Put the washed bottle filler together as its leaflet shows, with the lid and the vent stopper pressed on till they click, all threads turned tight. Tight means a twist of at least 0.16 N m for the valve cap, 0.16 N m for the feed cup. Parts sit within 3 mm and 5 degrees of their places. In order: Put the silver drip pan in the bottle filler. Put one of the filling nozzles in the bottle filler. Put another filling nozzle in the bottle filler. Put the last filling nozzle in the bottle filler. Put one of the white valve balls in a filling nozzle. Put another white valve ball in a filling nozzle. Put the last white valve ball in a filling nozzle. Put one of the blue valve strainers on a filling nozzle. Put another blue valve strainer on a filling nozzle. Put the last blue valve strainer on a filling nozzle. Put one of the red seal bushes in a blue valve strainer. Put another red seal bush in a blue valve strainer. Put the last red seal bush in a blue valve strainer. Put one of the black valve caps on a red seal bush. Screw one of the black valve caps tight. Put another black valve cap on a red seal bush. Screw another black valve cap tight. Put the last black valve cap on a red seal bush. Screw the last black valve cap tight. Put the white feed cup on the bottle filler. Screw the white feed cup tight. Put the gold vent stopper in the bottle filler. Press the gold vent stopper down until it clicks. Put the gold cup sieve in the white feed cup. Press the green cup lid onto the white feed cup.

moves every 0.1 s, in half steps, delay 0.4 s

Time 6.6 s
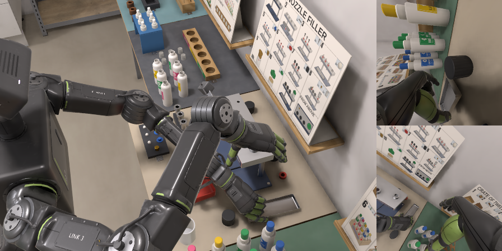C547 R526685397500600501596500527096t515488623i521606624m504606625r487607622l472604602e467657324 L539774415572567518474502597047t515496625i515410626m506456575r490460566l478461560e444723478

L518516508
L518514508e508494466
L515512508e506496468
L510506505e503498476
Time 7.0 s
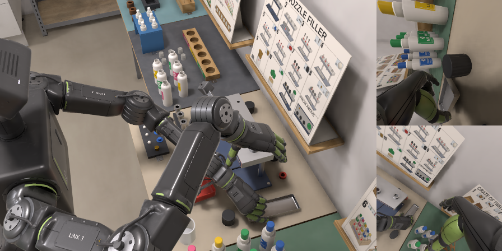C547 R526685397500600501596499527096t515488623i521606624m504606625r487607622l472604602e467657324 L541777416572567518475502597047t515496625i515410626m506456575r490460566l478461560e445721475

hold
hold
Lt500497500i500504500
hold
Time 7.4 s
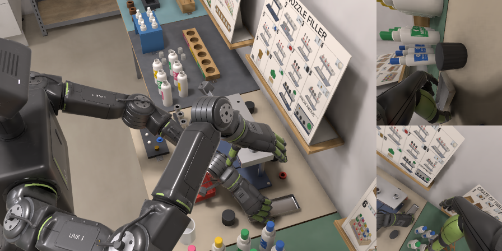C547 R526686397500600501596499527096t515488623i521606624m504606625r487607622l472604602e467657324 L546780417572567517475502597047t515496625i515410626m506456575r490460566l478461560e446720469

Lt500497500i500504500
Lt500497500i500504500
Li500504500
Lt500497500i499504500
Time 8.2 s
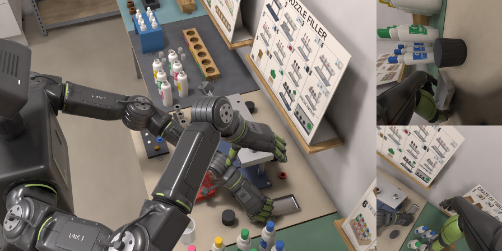C547 R526685397500600501596499527096t515488623i521606624m504606625r487607622l472604602e467657324 L546780417572567517475502597040t515492625i515418626m506456575r490460566l478461560e446720469

Lt501494499i501508499m500500498r500500499l500500499
Lt501485499i502515498m500500497r500500497l500500497
Lt501479497i502520496m500500497l501500497
Lm500500497r500500497
Lt501478497i502521496m500500497r500500497l501499498
Lm500500497r500500497l501500498
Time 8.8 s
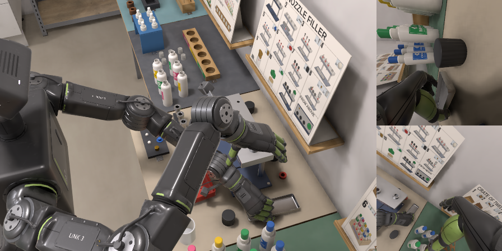C547 R526685397500600501596500527096t515488623i521606624m504606625r487607622l472604602e467657324 L546780417572567517475502597035t515489624i515422625m506456574r490460566l478460559e446720469

Lm500500497r500500497l500500498
Lm500500497r500500497l500500498
hold
Lm500500497r500499497l500499498
hold
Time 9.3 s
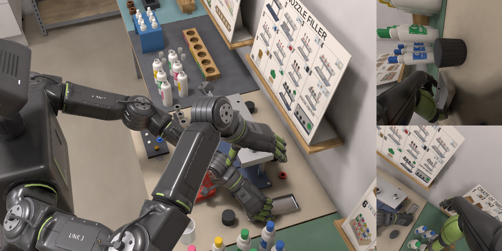C547 R526685397500600501596499527096t515488623i521606624m504606625r487607622l472604602e467657324 L546780417572567517475502597034t515488624i515423625m506456567r491460560l479460554e446720469

L494496500
Lt502478497m500499498r499499499l500499498
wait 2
L485488498r500498499
L473478494
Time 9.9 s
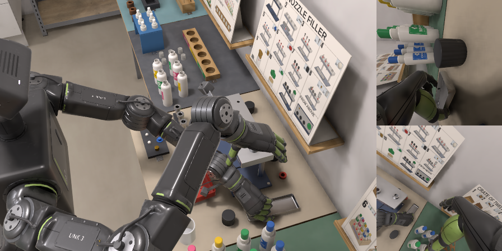C547 R526685397500600501596500527096t515488623i521606624m504606625r487607622l472604602e467657324 L546780417572567517475502597034t515488624i515423625m506455563r490459557l478459551e446720469

L469468495499498499500
L467462500497494500500
L463448509492484497500
L455438519489474494500
L436440530488466489500
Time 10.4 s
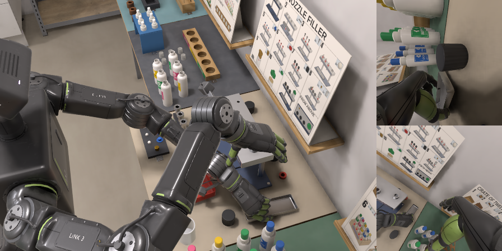C547 R526686397500600501596500527096t515488623i521606624m504606625r487607622l472604602e467657324 L543778416572567517475502597034t516488624i515423625m506455563r490457556l478458551e445722475

L413448535485460486500
L407460549485452486500
L414466563487446485500
L431474575488440487500
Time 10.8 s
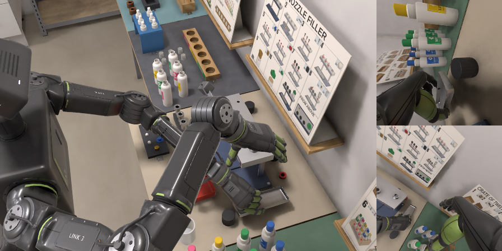C547 R526685397500600501596500527096t515488623i521606624m504606625r487607622l472604602e467657324 L535767419571566523462509592034t516488624i515423625m506455563r490457556l478458550e437732486

L446482581491436490500
L460494584493436490500
L468504585495436491500
L475520584497436494500e486520469
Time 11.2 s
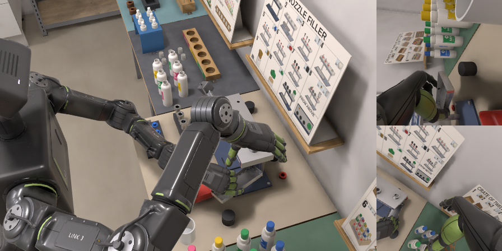C547 R526685397500600501596499527096t515488623i521606624m504606625r487607622l472604602e467657324 L516759431566563541433524571034t516488624i515423625m506455563r490457556l478458550e421747489

L481536581499434496500e495514464
L490550573500438500500e507506459
L501554561500446506500
L515548553501456513500
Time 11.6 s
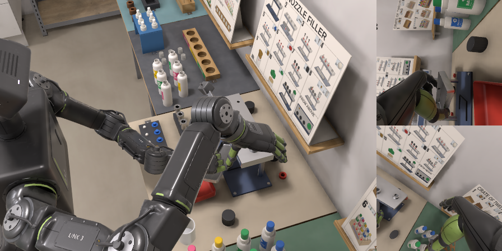C547 R526685397500600501596500527096t515488623i521606624m504606625r487607622l472604602e467657324 L507758451545563563411533531034t516488624i515423625m506455563r490457556l478458550e414754484

L527538545499464520500
L538524536496474525500e559460466
L542512526493482525500e566448478
L530502519495490518500e549460489
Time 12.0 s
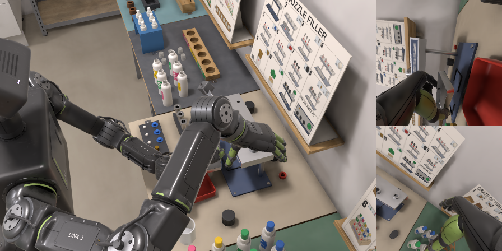C547 R526685397500600501596499527096t515488623i521606624m504606625r487607622l472604602e467657324 L505769467514564576406532490034t516488624i515423625m506455563r490457556l478458550e417754476

L511498506e520482495
R496496501
hold
hold
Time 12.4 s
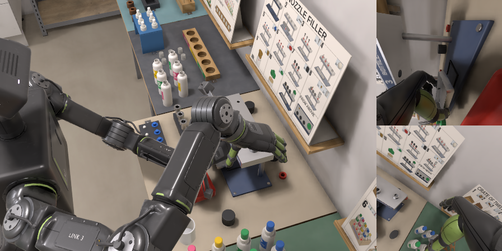C547 R526686397500600501596500527096t515488623i521606624m504606625r487607622l472604602e467657324 L513774474487566574405514471034t516488624i515423625m506455563r490457556l478458550e429745471

hold
hold
L501498501t500478497
hold
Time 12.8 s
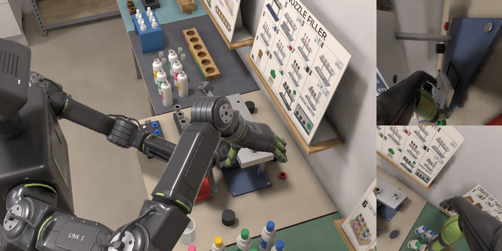C547 R526685396500600501596499527096t515488623i521606624m504606625r487607622l472604602e467657324 L513774474487566574405514471034t516488624i515423625m506455563r490457556l478458550e429745471

L499498501
hold
hold
L507500502507500502500e516486494
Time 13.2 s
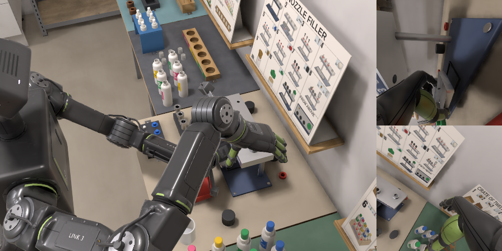C547 R526686396500600501596500527096t515488623i521606624m504606625r487607622l472604602e467657324 L514774474487566574405514472034t515488624i515423625m506455563r490457556l478458550e430745471

L517504504515500505500e528472489
L524502506e529468487
L522504507504500502500e522474488
L514508506e515482492
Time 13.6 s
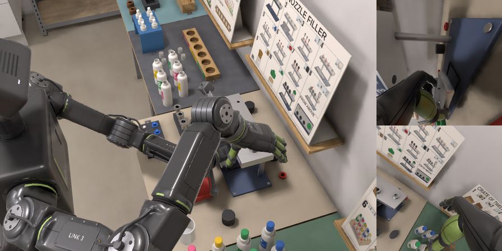C547 R526685397500600501596499527096t515488623i521606624m504606625r487607622l472604602e467657324 L514774475487565575405513472034t515488624i515423625m506455563r490457556l478458550e430744470

L503512500500500503500e510486493
L496510493498500504500e507490493
L495504486497500503500e506492492
L493504490494500503500e504494496
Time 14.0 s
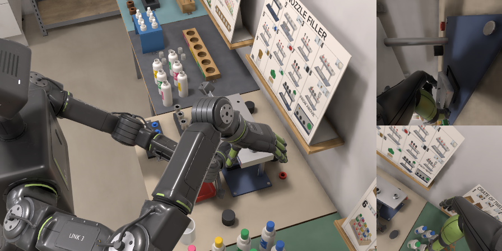C547 R526686396500600501596500527096t515488623i521606624m504606625r487607622l472604602e467657324 L519776476485560579405513472034t515488624i515423625m506455563r490457556l478458550e435739468

L495504497493500504500e504492502
L496506504491500505500t506479497i502522495e505492506
L497506505493500507500
Le507492505
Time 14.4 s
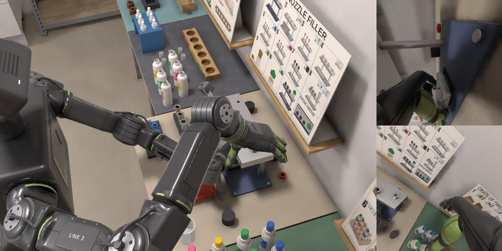C547 R526685397500600501596500527096t515488623i521606624m504606625r487607622l472604602e467657324 L519778474484561578404510472034t512487624i515422626m506455563r490457556l478458550e437737467

L495504507497498503500
hold
Lt508479497
hold
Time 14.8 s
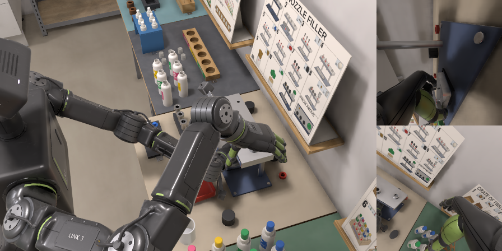C547 R526686396500600501596499527096t515488623i521606624m504606625r487607622l472604602e467657324 L519778474482564575404505473034t512487624i515423625m506455563r490457556l478458550e438735469

hold
L497504497
L498504491e509490489
L500506492e510486491
L503506497t509478497i501521496e509488492
L500504500e506492497
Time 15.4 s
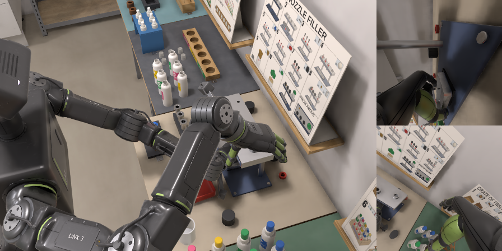C547 R526685396500600501596499527096t515488623i521606624m504606625r487607622l472604602e467657324 L519778474482564575404505472034t512488624i515423625m506455563r490457556l478458550e438735469

L494504503e501496504
hold
hold
hold
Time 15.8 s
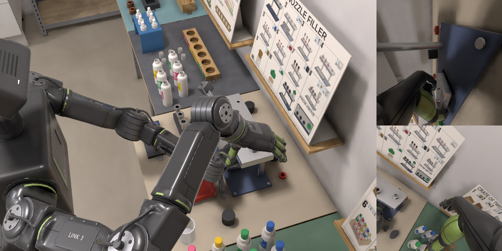C547 R526685397500600501596499527096t515488623i521606624m504606625r487607622l472604602e467657324 L520778473481564575404505472034t512488624i514423625m506455563r490457556l478458550e440732468

hold
L495506491t510478497
L497506484
L501506486e508490485
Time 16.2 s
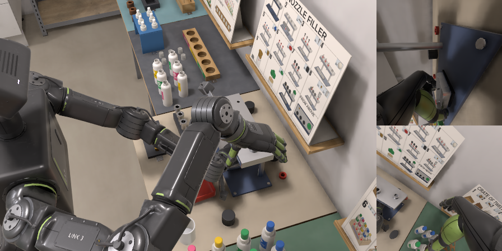C547 R526686396500600501596500527096t515488623i521606624m504606625r487607622l472604602e467657324 L520778473481564575404505472034t513488624i513423625m506455563r490457556l478458550e440731469

L502504493e508488491
L497504500e504492499
L494504503e501496504
hold
hold
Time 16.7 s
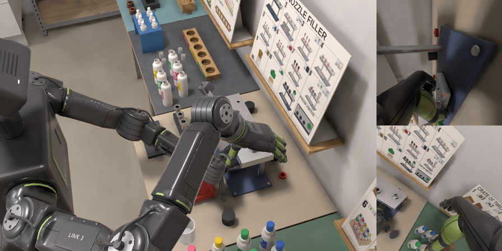C547 R526686396500600501596499527096t515488623i521606624m504606625r487607622l472604602e467657324 L520778471481564575404505472034t513488624i513423625m506455563r490457556l478458550e441730467

hold
L495504507
L494502511e501498513
L492502518e502496520
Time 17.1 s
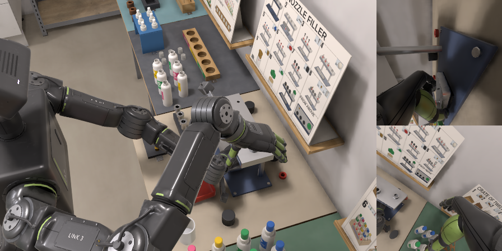C547 R526685396500600501596499527096t515488623i521606624m504606625r487607622l472604602e467657324 L520778471481564575404504472034t514488624i513423625m506455563r490457556l478458550e442729468

L490504522e500496521
L489506518t505478497e498498515
L491506514e499498511
L492506509e500498506
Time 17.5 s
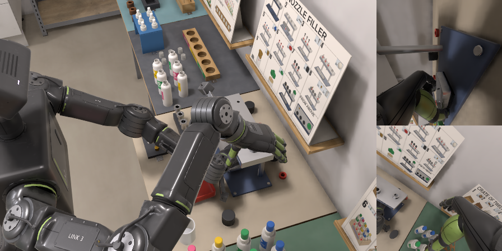C547 R526686396500600501596500527096t515488623i521606624m504606625r487607622l472604602e467657324 L520778473481564575404505472034t517488624i513423625m506455563r490457556l478458550e442728470

L493506507e501498501
L494506505t504479497e500498500
hold
hold
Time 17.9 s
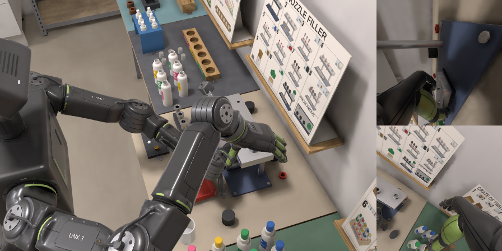C547 R526685396500600501596499527096t515488623i521606624m504606625r487607622l472604602e467657324 L520778475481564574404505472034t516487624i513422625m506455563r490457556l478458550e442727473

hold
Lt502489499i502511499
Lt501500500i500501500
L494504505t500502500i500498500
Lt501504500i500496500
Lt501506500i501493500m500501503r500501502l500501501
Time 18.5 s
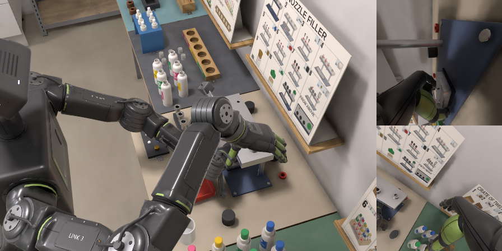C547 R526685396500600501596499527096t515488623i521606624m504606625r487607622l472604602e467657324 L520778475481564574404505472034t515488624i514422625m506455563r490457556l478458550e443727473

Lm500501507r500504503l500502505
Lt502505500i501497500m500502507r500501505l500501504
Li501500500m500500506r500501503l501502504
Lt503503500m500500505r500499505l501501504
L496498501l501501504
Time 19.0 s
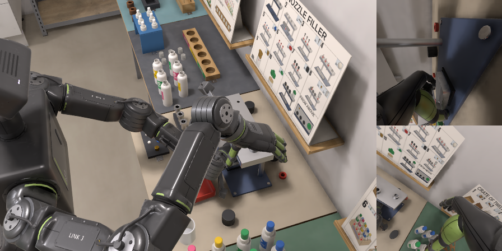C547 R526685397500600501596500527096t515488623i521606624m504606625r487607622l472604602e467657324 L519779476481564574404505472042t513492624i514415625m506456566r490459558l478459552e442727473

L492490500502500493500t504501500r500499503
L483478496505500482500r500500502
L471472494505500479500l500500501
L458474489504502486500t499497500
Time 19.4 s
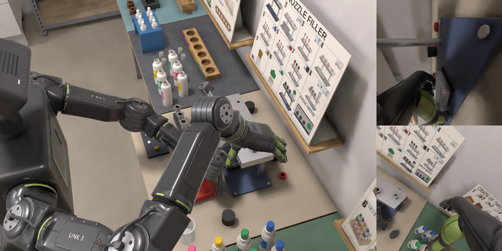C547 R526685396500600501596499527096t515488623i521606624m504606625r487607622l472604602e467657324 L519779475481564574404505472044t513494624i515414625m506457573r490459563l479461557e442727474

L452480479506512489500i500503500r500501501
L451490463511526488500i501508500
L453492448511534488500i502513501
L457486437505534493500i504518502e492500521
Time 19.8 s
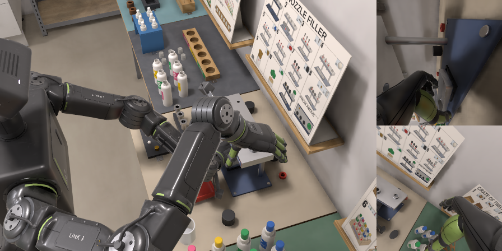C547 R526686396500600501596500527096t515488623i521606624m504606625r487607622l472604602e467657324 L516775474489564576405516473047t517495624i515410625m506457574r490459565l479461559e440729481

L462478437499530499500i505521502
L469472447494524505500t500499500i506521501
L478474466493516507500i505514500
Li503505500
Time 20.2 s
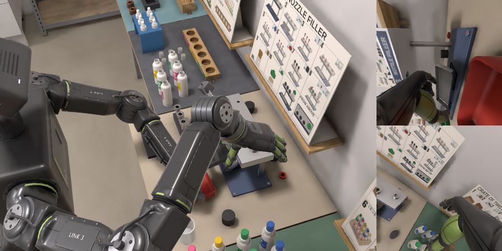C547 R526685397500600501596499527096t515488623i521606624m504606625r487607622l472604602e467657324 L508770467510558581404528492048t515493624i511402623m506457574r490460566l479461560e437730488

Li499493501
L499496501i498490501
L497496500i498492500
hold
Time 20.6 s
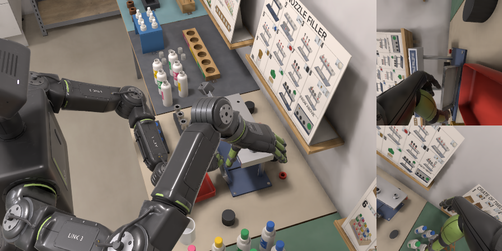C547 R526686396500600501596500527096t515488623i521606624m504606625r487607622l472604602e467657324 L502765457522561576404527506036t515492624i517425625m506457574r490460566l479461560e436729491

Lt500502500i500496500m500500503
Lt500508501i503490501m499496521
Lt500515500i505487500m498481540
Lt500517499i506484498m499450544
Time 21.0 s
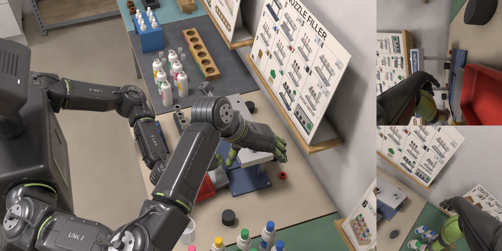C547 R526685396500600501596500527096t515488623i521606624m504606625r487607622l472604602e467657324 L502765457521562576404526505040t515491624i515416625m506457574r490460566l479461560e436729491

Lt500512498i506488498m501443528
Li504494499m502465510
Li502499500m501481500
hold
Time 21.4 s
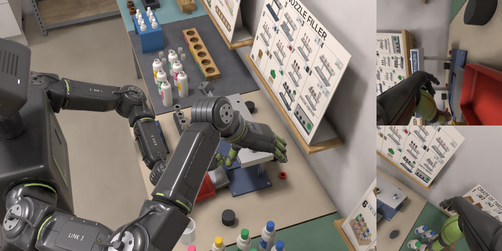C547 R526685396500600501596499527096t515488623i521606624m504606625r487607622l472604602e467657324 L502765457521562576404526506063t515503625i519404626m505446607r490460566l479461560e436729491

hold
L491490511494502503500t500490501i500507501m500506500
L482482522487502506500t500483501i500511501m500512500
L474476534480502507500t500485501i500513500m500512500
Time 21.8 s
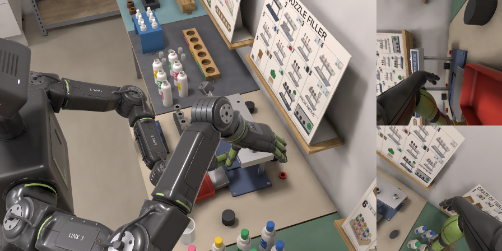C547 R526685396500600501596499527096t515488623i521606624m504606625r487607622l472604602e467657324 L502765457521562576404526506096t515512623i524394624m506395625r490460566l479461560e436729491

L468474545474504510500t500487500i500511500m500512500
L466476555470504511500t500486500i500512500m500512500e457482581
L464476562467504511500t500486500i500512500m500512500e447478585
L467478565465502512500t500495500i500512500m500512500e437478583
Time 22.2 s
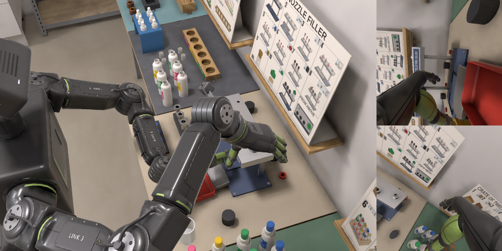C547 R526686396500600501596500527096t515488623i521606624m504606625r487607622l472604602e467657324 L500763459520567571403524505080t515499624i524404626m506403625r490460566l479461560e433728498

L469480568465502512500t500498500i500505500m500510500e430476578
L469484568462500512500t500498500i500505500m500505500e424474574
L469486568462500512500m500503500e420472566
L468486566464500511500t500501500i500501500m500501500e417468561
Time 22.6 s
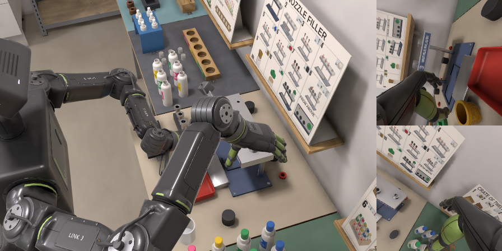C547 R526685397500600501596500527096t515488623i521606624m504606625r487607622l472604602e467657324 L493759471516583554402517504049t515483624i524420625m506418625r490460566l479461560e422723516

L466488568464500511500t500495499i499503499m500504499r500500499l500500499
L470490562465498509500t499500500i500501500m501500500r499500500l501500500
L474492555468498510500t500493499i500504499m500503499r500500499l500500499
L481502539477498507500t500500501i500499500m500499500r500500501l500500501
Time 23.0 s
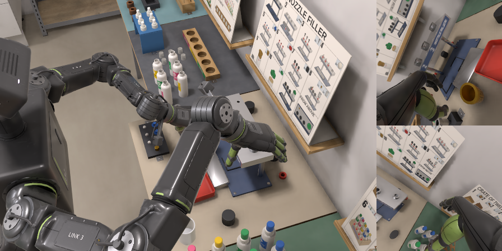C547 R526685397500600501596499527096t515488623i521606624m504606625r487607622l472604602e467657324 L486756486507596526400508500041t515482624i524426625m506426625r490460566l479461560e405717531

L487508525484498503500
L494508511i500498501
Lt500501500
hold
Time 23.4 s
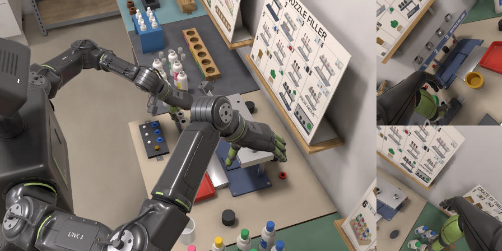C547 R526685397500600501596499527096t515488623i521606624m504606625r487607622l472604602e467657324 L480755496501600505400501499034t515478624i524429625m506428625r490460565l479461559e391711538

hold
hold
hold
L497498497
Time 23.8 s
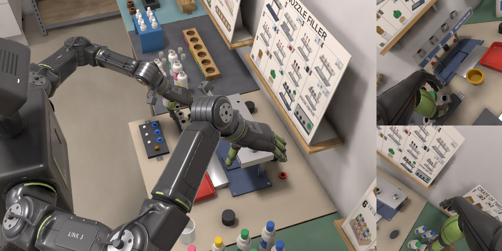C547 R526685397500600501596500527096t515488623i521606624m504606625r487607622l472604602e467657324 L479757498500600500400500498038t515480625i524426626m506427625r490460566l478461560e389711538

hold
L497498497
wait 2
L501508504
L502520509500498500500t500494500i500506500m500504501
L501526504
L500524500t500494500i500506500m500505500
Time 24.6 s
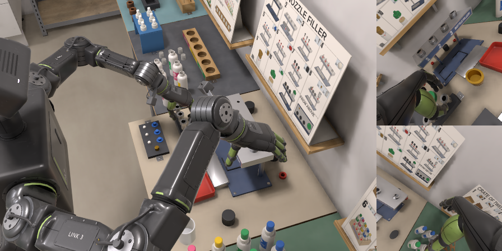C547 R526685397500600501596499527096t515488623i521606624m504606625r487607622l472604602e467657324 L479757498500600500400500498038t515480625i524426626m506427625r490460566l478461560e389711538

L499514499t500495500i500506500m500506500
Lt500495500i500506500m500506500
Lt500495500i500506500m500505500
Lt500499499i500502499m500501499
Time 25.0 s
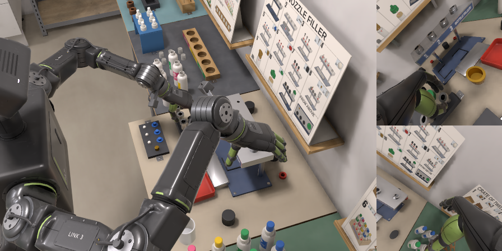C547 R526685397500600501596499527096t515488623i521606624m504606625r487607622l472604602e467657324 L480762499500600500400500497027t515474625i524432626m506431626r490460566l478461560e388713538

Lt501492497i499504498m500503498r500500499l500500499
Lt501485495i499507497m500506497r500500497l501500497
Lt502481494i499509497m500508497
Lr500500497l501499497
